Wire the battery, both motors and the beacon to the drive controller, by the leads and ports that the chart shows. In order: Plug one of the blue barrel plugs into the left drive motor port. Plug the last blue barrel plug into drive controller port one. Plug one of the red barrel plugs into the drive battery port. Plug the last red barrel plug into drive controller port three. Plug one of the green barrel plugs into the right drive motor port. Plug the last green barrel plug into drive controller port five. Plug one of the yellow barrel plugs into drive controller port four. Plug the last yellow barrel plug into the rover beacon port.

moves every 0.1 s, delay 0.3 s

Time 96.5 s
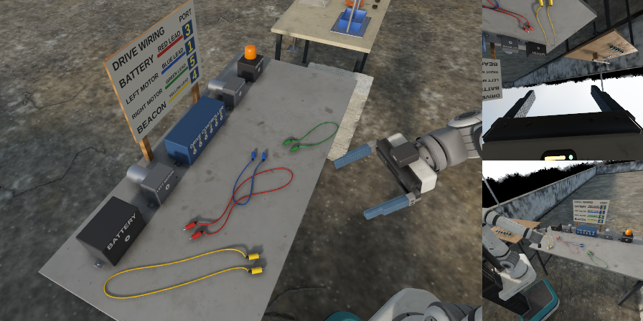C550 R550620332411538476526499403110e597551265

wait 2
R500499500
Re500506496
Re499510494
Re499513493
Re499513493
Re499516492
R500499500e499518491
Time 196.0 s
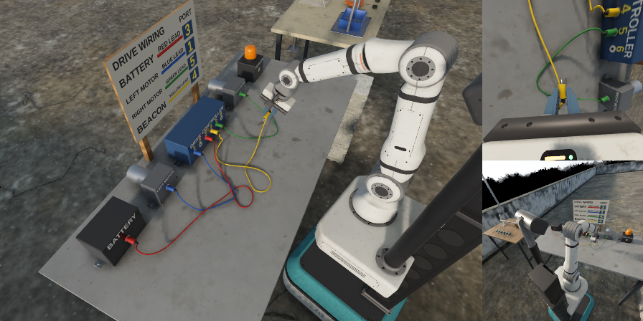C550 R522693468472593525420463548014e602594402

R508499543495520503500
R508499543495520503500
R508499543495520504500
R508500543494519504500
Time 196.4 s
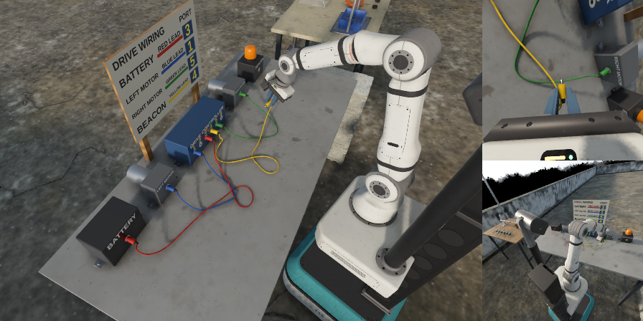C550 R525693486476593526439464570014e596596411

R507500542494519505500
R507500541494519505500
R507500541493519505500
R507500541493518505500
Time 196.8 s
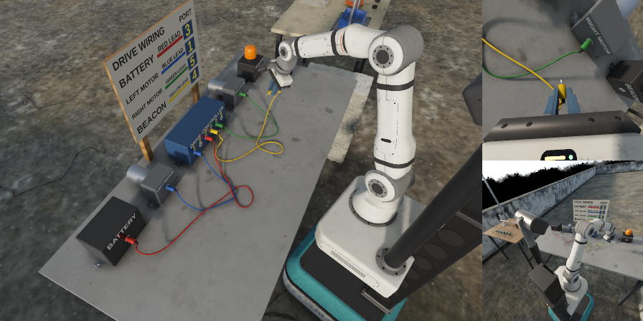C550 R527693504478594524462469587014e592600421

R505501541493518506500
R504502541493519506500
R503503541493519506500
R503504541493518506500
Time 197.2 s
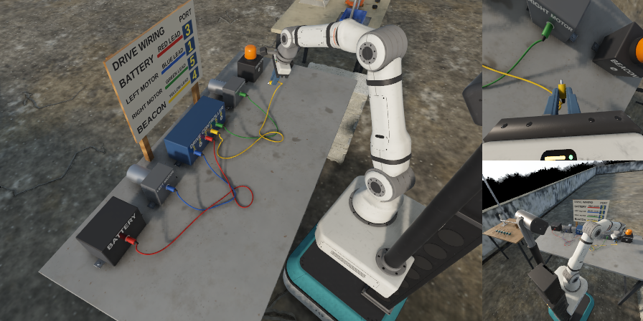C550 R530693521478595521489476596014e589605434

R500507540494518506500
R497511540494518507500
R493515534494517506500
R490518525495514506500
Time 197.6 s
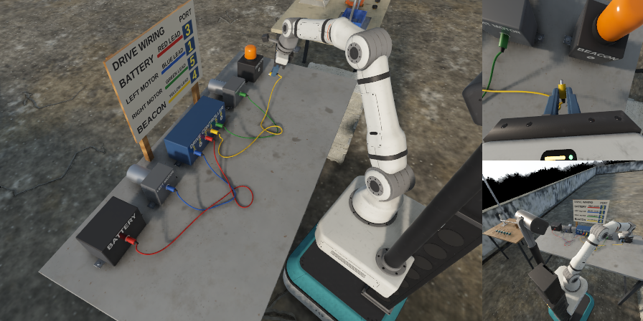C550 R531694537475595517516487598014e587614447

R490514514497510504500
R494508506
hold
hold
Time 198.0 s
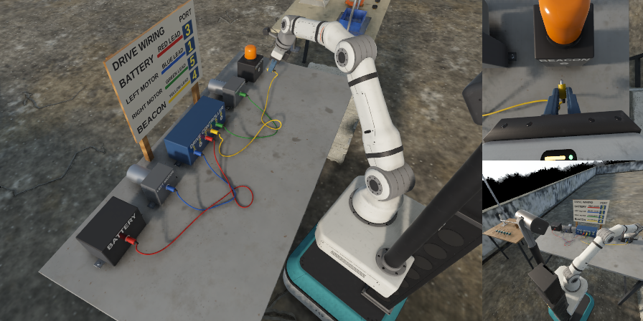C550 R528700551471595514538498592014e584625459

hold
R494501503500500501500
R489502505
R488503506
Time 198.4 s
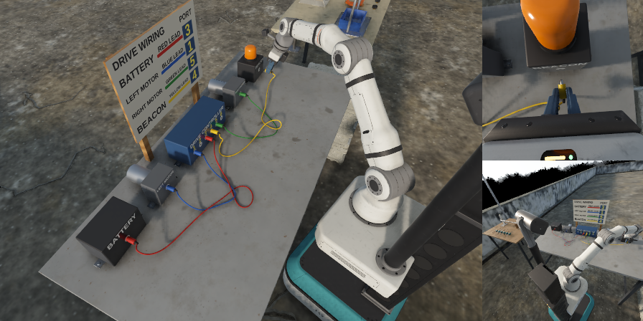C550 R527702552470594515542499591014e583627461

R491501504
R493499504
R492500504
R492499504
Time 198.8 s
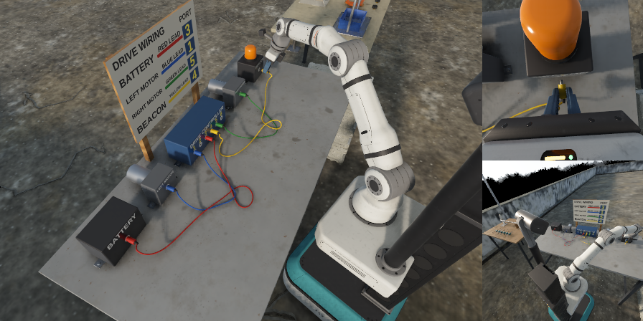C550 R523702554469594515542500591014e581630463

R492499504
R491499504
R491499505
R493499503
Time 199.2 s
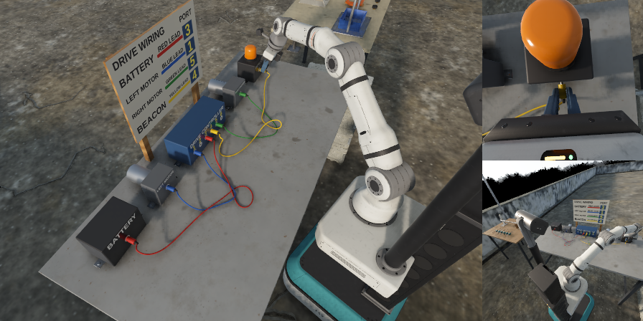C550 R520703555470594514542500591014e579633464

R494499503
hold
hold
R497499501
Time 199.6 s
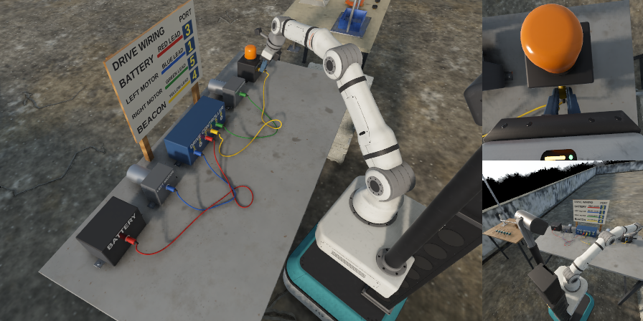C550 R519703556470595514542500591014e578635466

R500499500
R501499499
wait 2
R501499500500501500540
R501499500500501500540
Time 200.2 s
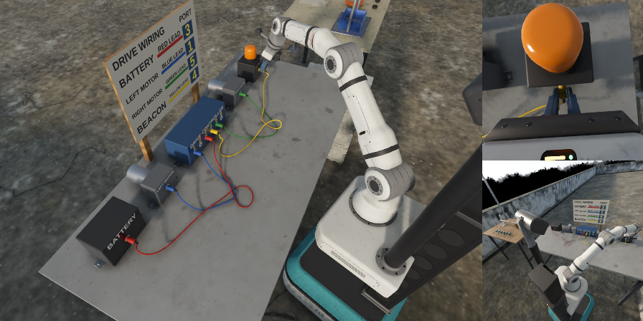C550 R519703556469594515542500591014e579634465

R501499500500500500540
R500500499500500500540
R500500499500500500540
R500500499500500500540
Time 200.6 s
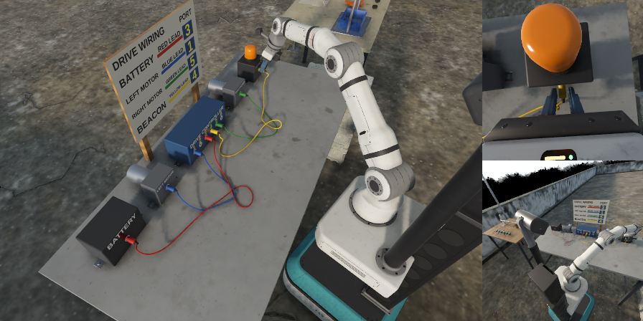C550 R520702556469594515543500590026e579633464

R500500500
hold
hold
hold
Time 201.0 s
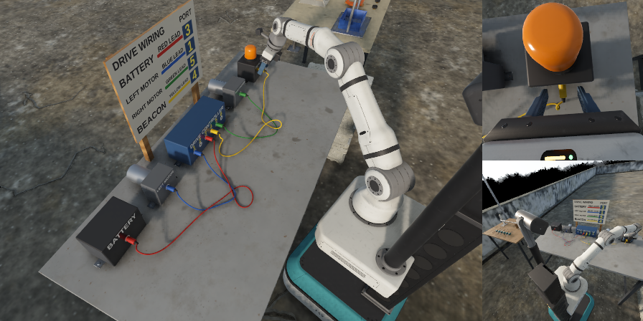C550 R520702556469594515543500590062e579633464

R501497500
R505486498
R511472495501500500500
R519462491504501499500
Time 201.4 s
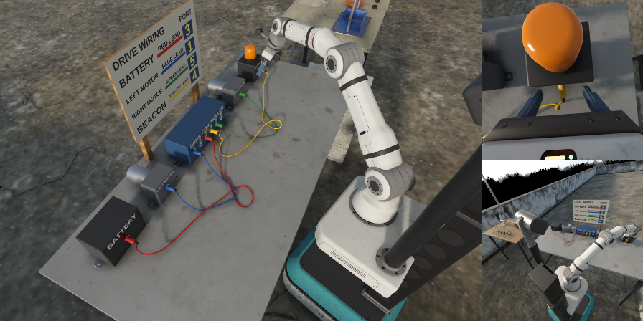C550 R519702556469594515543500590079e579633464

R527459488506501498500
R535461485508501497500
R539466483508501497500
R540472482508502497500
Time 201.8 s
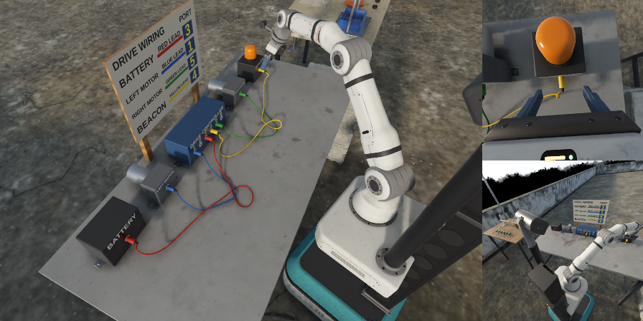C550 R525691553470594519544496590079e582628461

R540477482507502497500
R535483485506501498500
R527487488504501498500
R515494494
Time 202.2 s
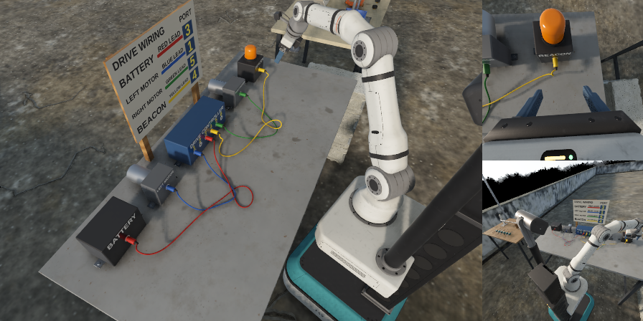C550 R540678547473592530545485588079e591612447

R505497497501500499500
hold
hold
hold
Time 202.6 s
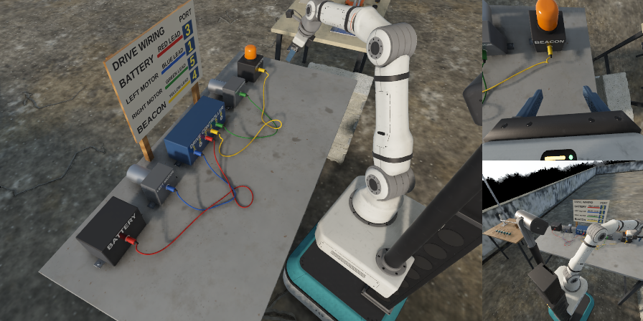C550 R550674543475591535546479586079e597605437

hold
hold
hold
hold
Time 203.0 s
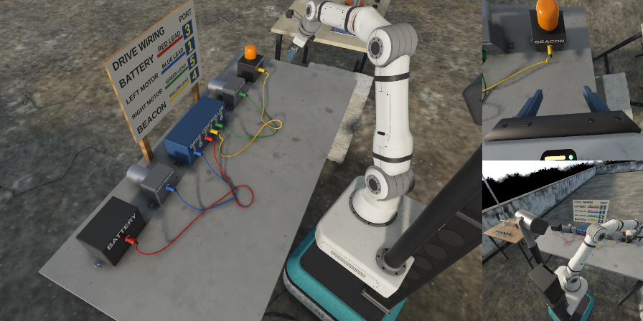C550 R550674543476590535545479587079e597605437

hold
hold
hold
hold
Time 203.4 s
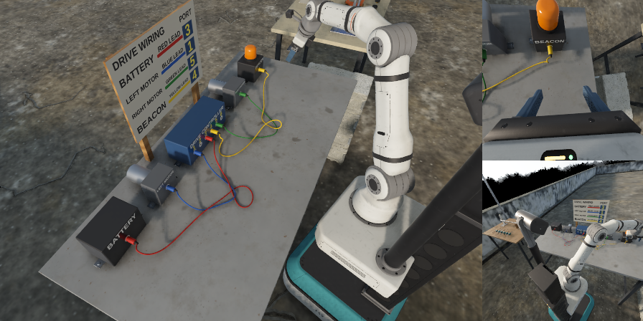C550 R550674543476590535545479587079e597605437

hold
hold
hold
hold
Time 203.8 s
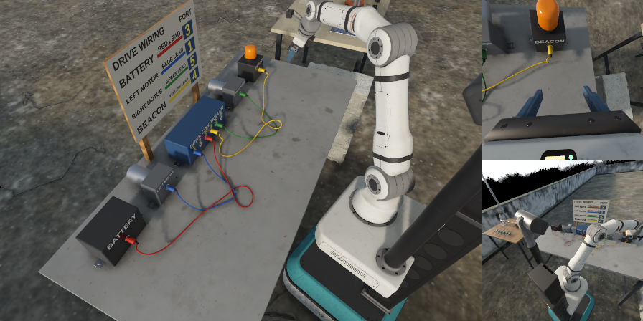C550 R550674543476590535545479587079e597605437

done
